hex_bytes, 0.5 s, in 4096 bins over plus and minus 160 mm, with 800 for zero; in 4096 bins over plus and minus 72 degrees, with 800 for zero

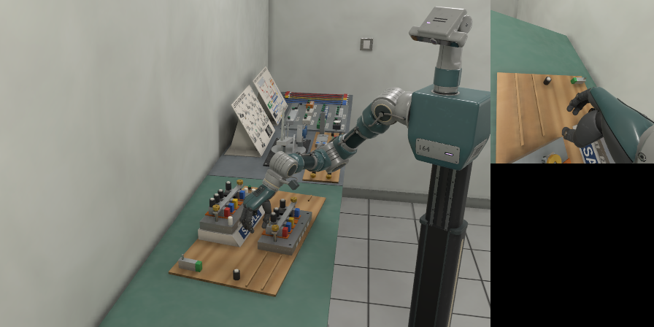R 31 842 1513, 1 100 1, -91 1 -42, 32, tips 15 23 124, 24 70 126, 6 71 125, -10 40 64, -21 39 59. Base. Camera 959, 0 38 93, 100 1 0

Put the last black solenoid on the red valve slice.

B7AC4C925800800800A8380080080080080080080080080080080080E800800800800800800
